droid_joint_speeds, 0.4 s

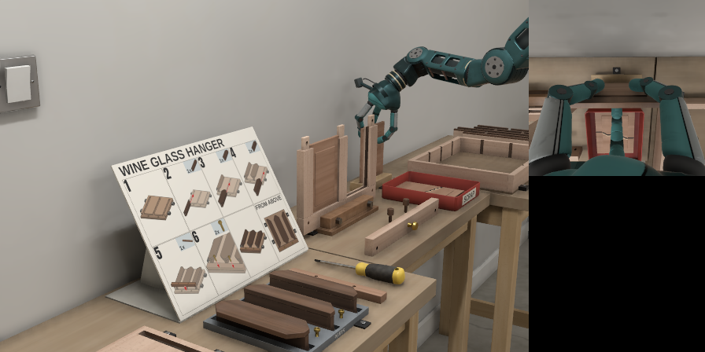R joints -47 36 59 47 -70 91, 415 489 156, 16 30 -94, 55 -82 -17, 43, tips 0 -30 152, 26 15 152, -26 15 153. Torso joints 811. Base. Camera -1587 497 574, 95 14 -26, 15 -99 -1

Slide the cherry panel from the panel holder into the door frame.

[0.00, 0.00, -0.06, 0.01, 0.04, -0.04, 0.71, 0.000, 0.003, 0.000, -0.003, -0.001, 0.000, 0.004, -0.003, -0.001, 0.000, 0.000, 0.000, 0.000]
